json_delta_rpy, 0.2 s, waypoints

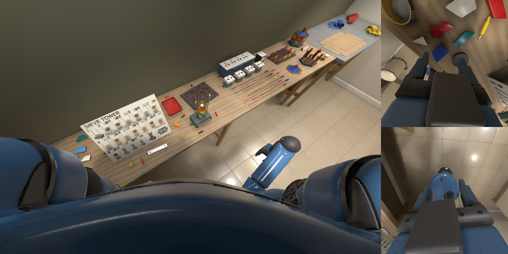R 316 -415 99, 0 0 -100, -65 -76 0, 69. L 84 645 83, 0 -1 -100, 97 -23 0, 75. Base. Camera 96 3 840, 48 2 -87, 5 -100 0

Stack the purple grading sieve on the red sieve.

{"right": {"position": {"x": 0.1, "y": -0.1, "z": -0.1}}, "left": {"position": {"x": -46.2, "y": 45.8, "z": -1.7}, "rotation": {"roll": 0.5, "pitch": 0.0, "yaw": 8.0}}}
